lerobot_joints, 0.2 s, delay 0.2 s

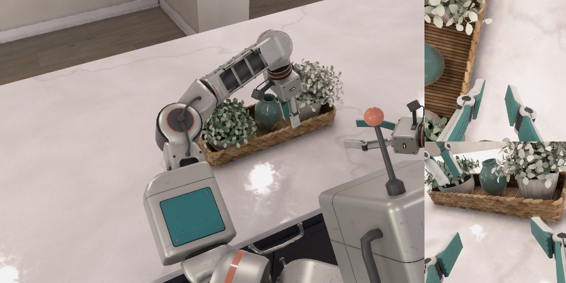R joints 92 14 -70 62 -75 52 -62, 759 107 102, 20 92 -34, 97 -22 -2, 100. L joints -46 144 67 69 150 -98 14, 715 293 152, 19 -20 -96, -70 -71 1, 32. Torso joints 193. Camera -267 152 943, 69 28 -67, 34 -94 -4
{"right_j1.pos": 91.8, "right_j2.pos": 13.6, "right_j3.pos": -69.9, "right_j4.pos": 61.7, "right_j5.pos": -74.5, "right_j6.pos": 52.0, "right_j7.pos": -61.8, "right_grip.pos": 69, "left_j1.pos": -45.6, "left_j2.pos": 143.8, "left_j3.pos": 67.1, "left_j4.pos": 68.6, "left_j5.pos": 150.0, "left_j6.pos": -98.4, "left_j7.pos": 14.1, "left_grip.pos": 23, "t1.pos": 192.5}

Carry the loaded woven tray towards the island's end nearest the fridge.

{"right_j1.pos": 98.5, "right_j2.pos": 17.1, "right_j3.pos": -69.1, "right_j4.pos": 71.1, "right_j5.pos": -79.3, "right_j6.pos": 49.4, "right_j7.pos": -53.4, "right_grip.pos": 69, "left_j1.pos": -30.7, "left_j2.pos": 141.7, "left_j3.pos": 59.4, "left_j4.pos": 76.1, "left_j5.pos": 152.7, "left_j6.pos": -93.7, "left_j7.pos": 13.8, "left_grip.pos": 23, "t1.pos": 150.4}
